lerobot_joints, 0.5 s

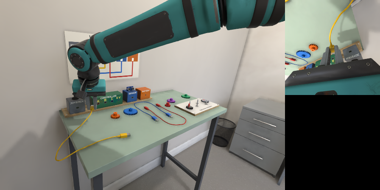R joints -36 11 99 -20 57 57, 699 390 81, 36 -9 -93, 21 98 -1, 14. Camera 130 471 328, 83 -46 -32, -46 -88 7
{"j1.pos": -36.3, "j2.pos": 11.0, "j3.pos": 98.7, "j4.pos": -19.7, "j5.pos": 57.4, "j6.pos": 57.1, "grip.pos": 13}

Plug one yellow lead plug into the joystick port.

{"j1.pos": -35.7, "j2.pos": 13.1, "j3.pos": 99.0, "j4.pos": -12.6, "j5.pos": 48.2, "j6.pos": 32.8, "grip.pos": 0}
